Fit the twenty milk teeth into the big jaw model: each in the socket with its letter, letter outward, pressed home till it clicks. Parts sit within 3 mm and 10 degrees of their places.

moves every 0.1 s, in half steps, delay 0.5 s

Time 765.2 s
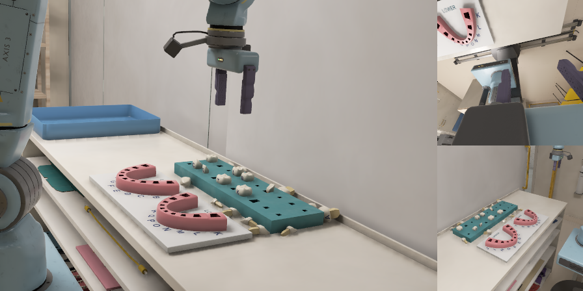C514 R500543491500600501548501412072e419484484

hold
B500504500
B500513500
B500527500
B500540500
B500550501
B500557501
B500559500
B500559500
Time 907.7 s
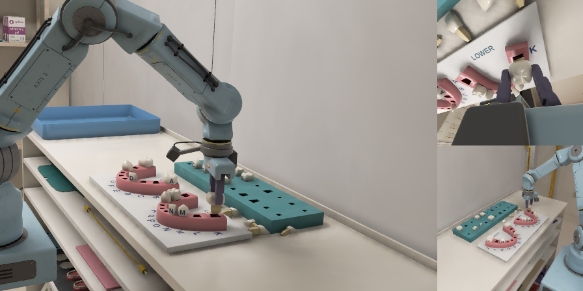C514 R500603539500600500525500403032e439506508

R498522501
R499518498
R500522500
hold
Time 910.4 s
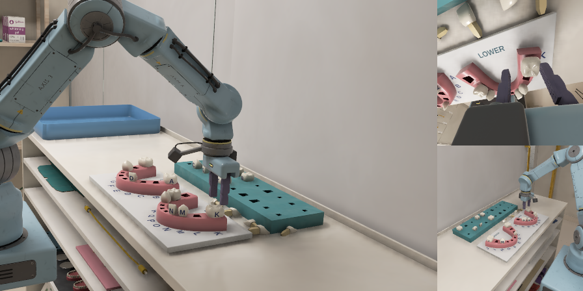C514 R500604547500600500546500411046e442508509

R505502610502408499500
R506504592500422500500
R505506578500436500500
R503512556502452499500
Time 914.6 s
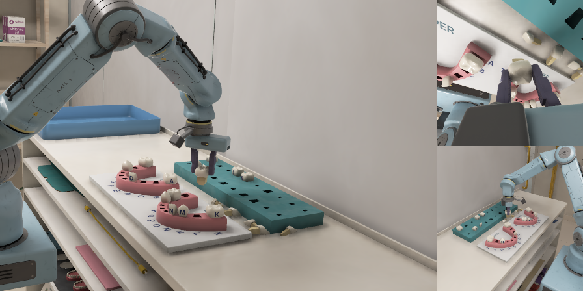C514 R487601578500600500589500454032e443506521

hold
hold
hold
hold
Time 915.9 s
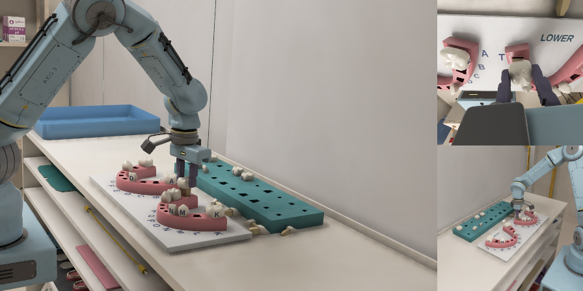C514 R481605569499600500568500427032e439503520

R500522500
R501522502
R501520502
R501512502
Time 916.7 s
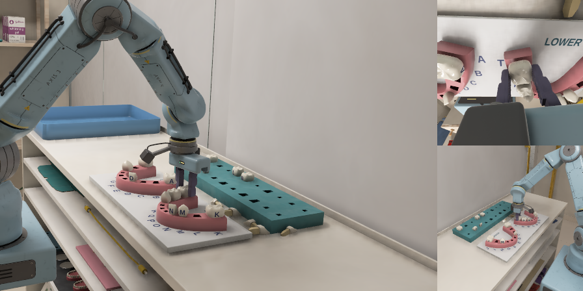C514 R481610569501600499568499427032e442505521

hold
hold
R501494502501500502512
hold
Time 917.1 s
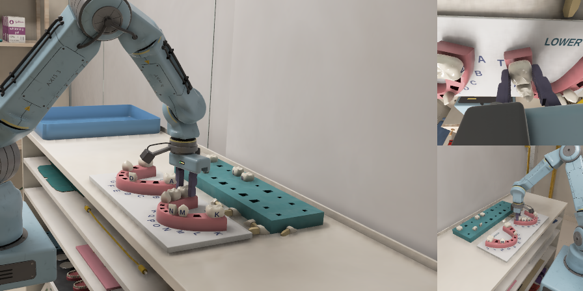C514 R481610569500600499568499427032e442505521

hold
hold
R500490500
R498474501e488492491
R503468508500506500500
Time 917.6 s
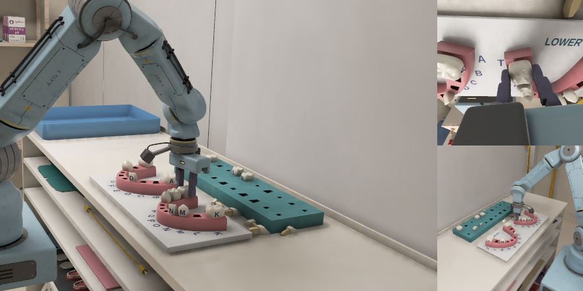C514 R481609569500600499568500427041e442505521

R516478518500520500500
R538492539500542500500
R561500559500566500500
R580502577500586500500
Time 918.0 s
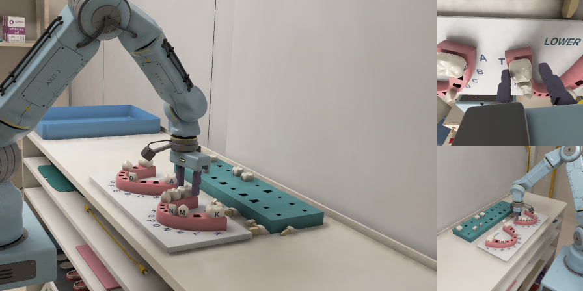C514 R481607569499600500568500427044e441505521

R591502587500600500500e554550579
R593502590500604500500e554558585
R593502590500604500500e549564589
R590502589499600498500
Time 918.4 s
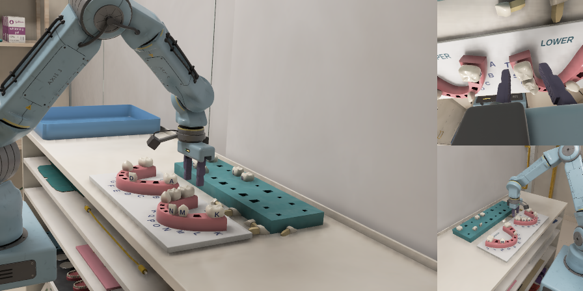C514 R486603575499600500550500413044e442505523

R583504580500592497500
R573504567502580499500
R560508554502566499500
R544514540500548497500
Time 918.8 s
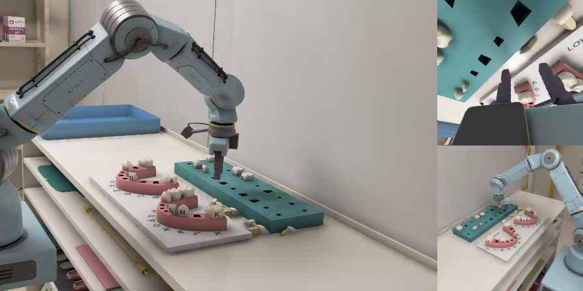C514 R508604596499600500469499405044e455518545

R526518523500528497500
R513516510500514500500
R505510503
hold
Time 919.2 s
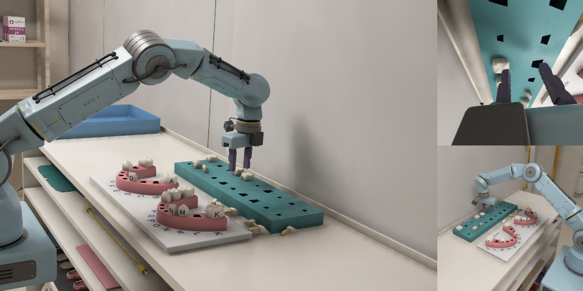C514 R524605612499600500420499440044e462534563

hold
hold
hold
R500512500502500499500
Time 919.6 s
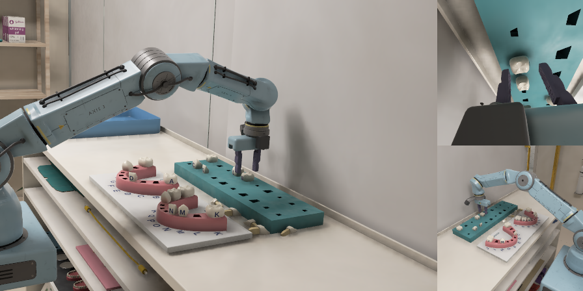C514 R527608615499600500412499452044e464540567

R500524500
R500524500
R499516498
R499508498
hold
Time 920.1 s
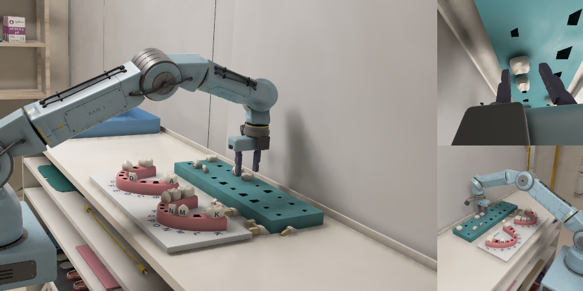C514 R528608615499600500412499452044e464540567

hold
hold
R500500500500500500460
R500500500500500500460
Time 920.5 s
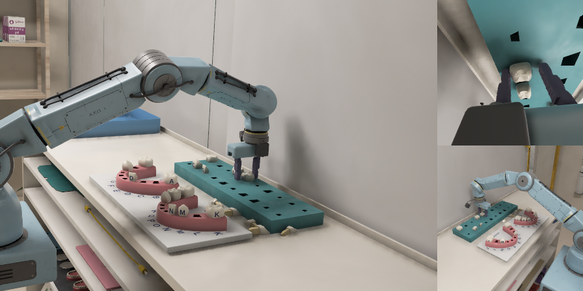C514 R527612615500600501412500452044e465541567

R500500500500500500460
R500500500500500500467
hold
hold
R500488500
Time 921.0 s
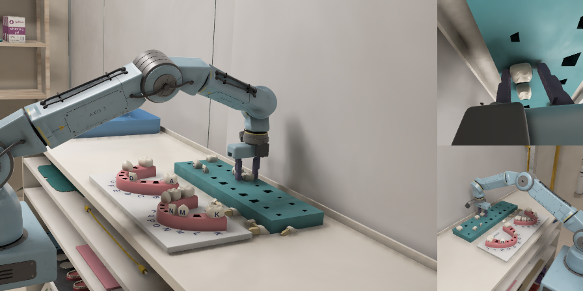C514 R527612615500600501412500452032e465541567

R500470500
R496448498500498500500
R489434496500494500500e486466488
R467430490500482500500e476444473
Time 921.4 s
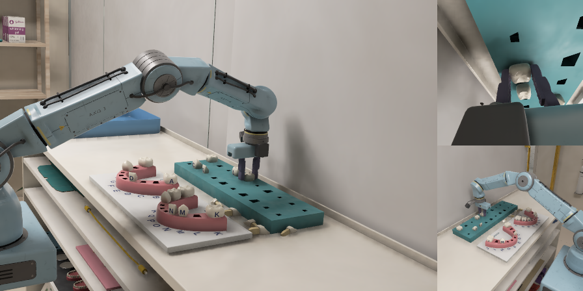C514 R527613615499600500412500452031e465541567

R437444478500466500500
R413460469500454500500
R400476464498448501500
R396490465498444501500
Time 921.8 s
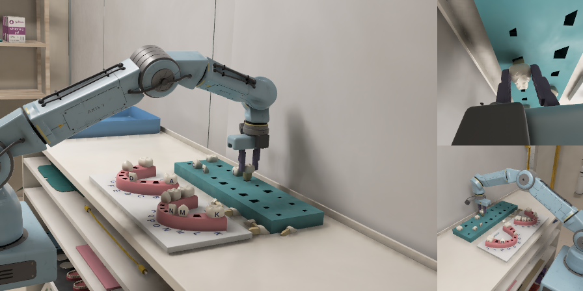C514 R527605615500600500413500451031e463538567

R390498464498440501500e447432445
R385500460498438501500
R388500461498442501500
R393504464500444503500
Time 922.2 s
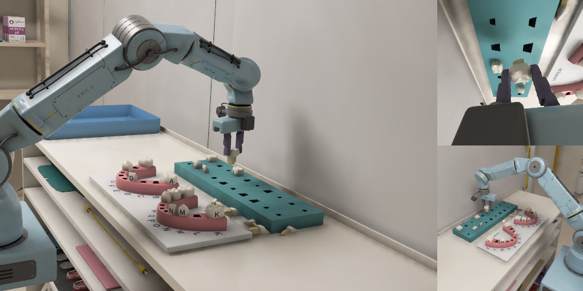C514 R510593608500600500433500426031e452518555

R403510467500448503500
R415516470500454500500
R432524477500464500500e474484480
R448530482498472501500
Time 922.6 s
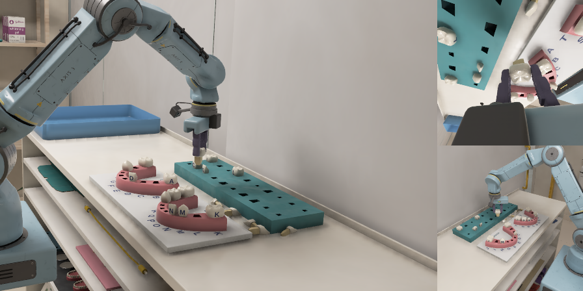C514 R489593601500600500466500406031e443507547

R473530491500484503500
R488526497
hold
R500504500
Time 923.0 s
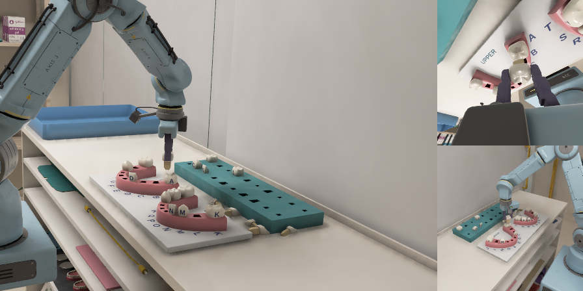C514 R467597594500600500505500400031e430497539

hold
hold
hold
R503508500500500497500
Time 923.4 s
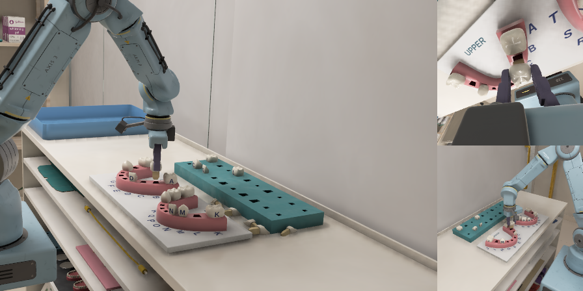C514 R463602592499600500512500401031e432498539

R503516500
R502518499
R500518500
R500520500
R500522500
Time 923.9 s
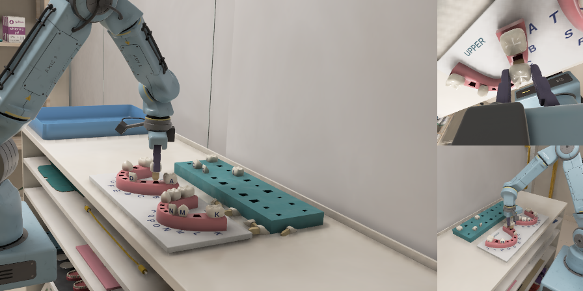C514 R463603592500600500512500401031e432498539

R500522500
R500520500
R500518500
R500520500
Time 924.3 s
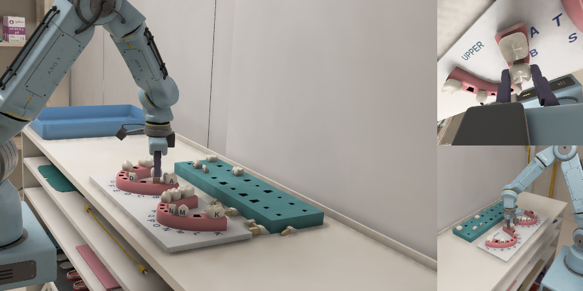C514 R464607592500600500512500401031e434500541

R500522500
R500520500
R500514500
R500506500
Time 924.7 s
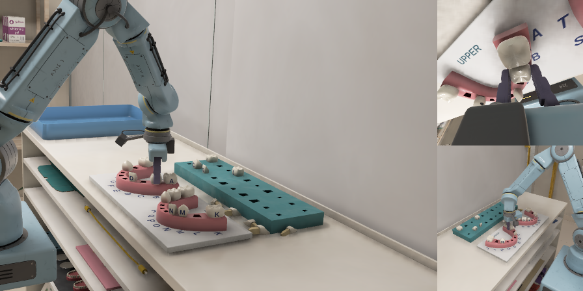C514 R464610592500600500512500401031e436501542

R500500500
R500496500
R500494500
hold
hold
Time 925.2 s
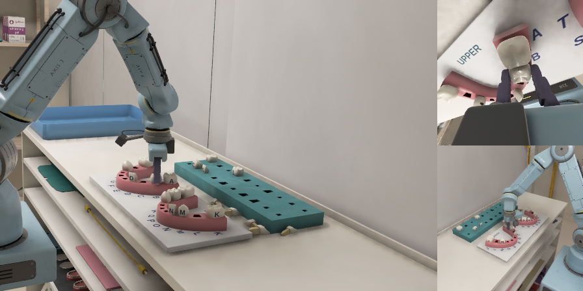C514 R464610592500600500512500401031e436501542

R500494500500500500510
hold
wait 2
R500490500
R500472503
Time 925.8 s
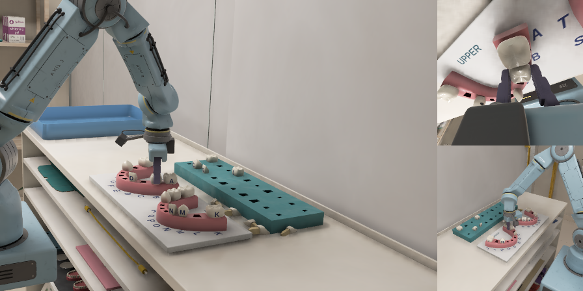C514 R464609592500600500512500401033e435501542

R505464513500506500500
R517472528500520500500e501500507
R535484554500540500500e521516530
R552494579500560500500e536532556
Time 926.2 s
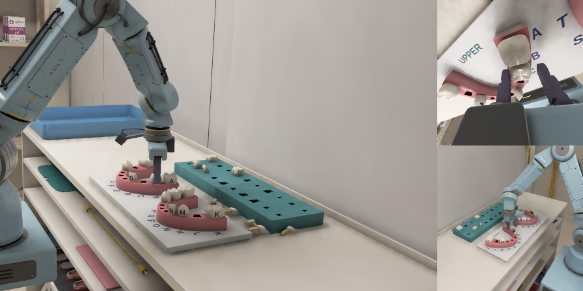C514 R464608592500600500512500401041e435500541

R562500599500574500500e541544575
R569504608500580500500
R567504605501580502500
R562504599503574500500
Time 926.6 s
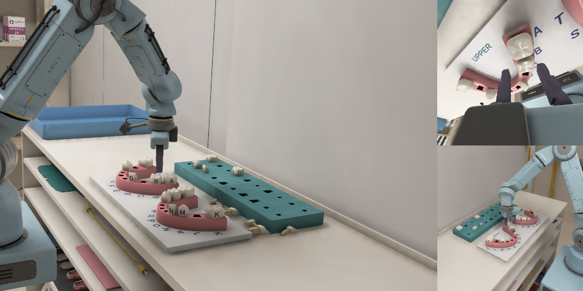C514 R466602597500600500501500400041e433499541

R555504586502566499500
R544508570500554500500
R533514548500538500500
R519518528502522499500
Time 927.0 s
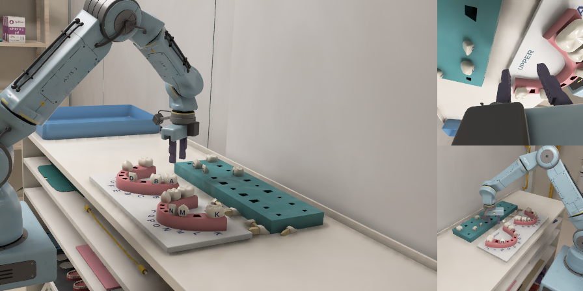C514 R480602618500600499449499414041e441508556

R510516513502510499500
hold
R501502502
hold
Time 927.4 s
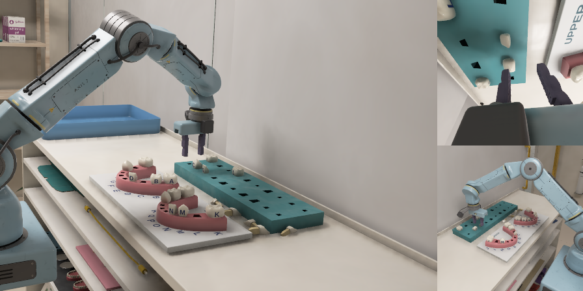C514 R490603635499600500416499446041e446520573

hold
hold
R499516498499500498500
R497532500e511512501
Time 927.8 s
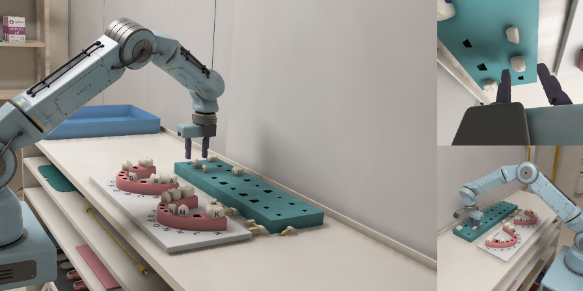C514 R492606638499600500412499452041e448524577

R497534500
R499524498
R497512500
hold
hold
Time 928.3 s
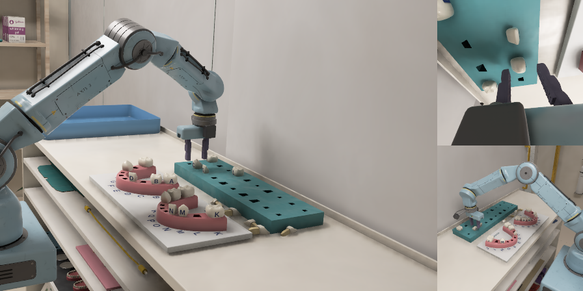C514 R492608638500600500412500452041e448524577

hold
R500500500500500500460
hold
hold
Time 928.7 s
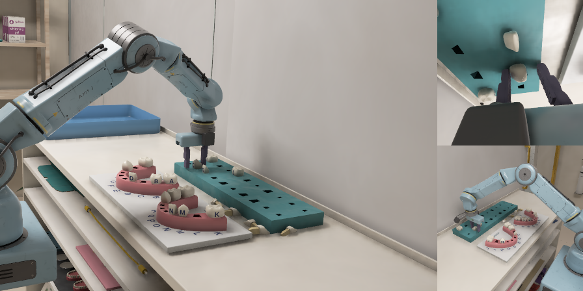C514 R492612638500600500412500452041e450526577

hold
hold
hold
R500488500
R500470500
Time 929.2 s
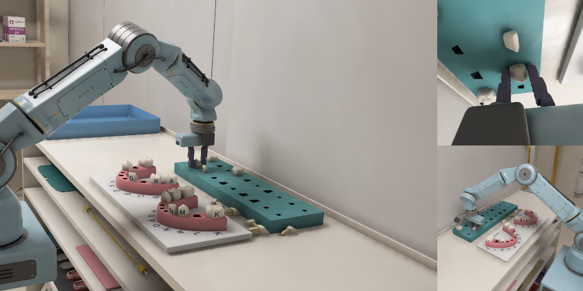C514 R492612638500600500412500452025e450526577

R496450495500496500500
R491436489500492500500
R477438467500482500500
R455456439500464500500
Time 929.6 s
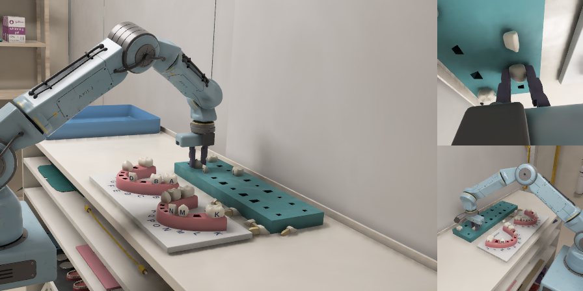C514 R492612638500600500412500452024e450526577

R437474417500450500500
R429488406498444501500e463436417
R426498403498442501500
R427500400498442501500
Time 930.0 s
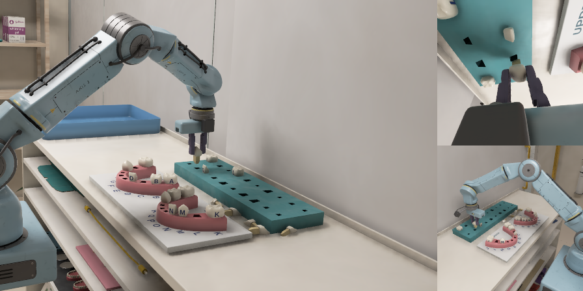C514 R489600635500600500416500446024e445518573

R429502406498444501500
R433506415498448501500
R442510423498454501500
R453514440498464501500
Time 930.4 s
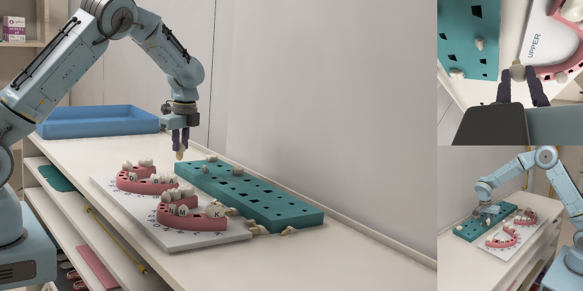C514 R475596615500600500444500417024e436504556

R469520461498476501500
R484524480501486502500
R493518491e512504493
Re509504495
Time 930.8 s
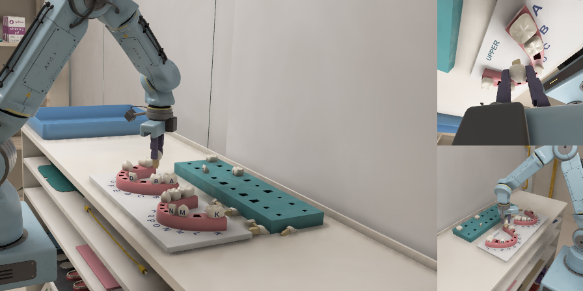C514 R461597596500600500479500402024e426495544

R500502500
hold
hold
hold
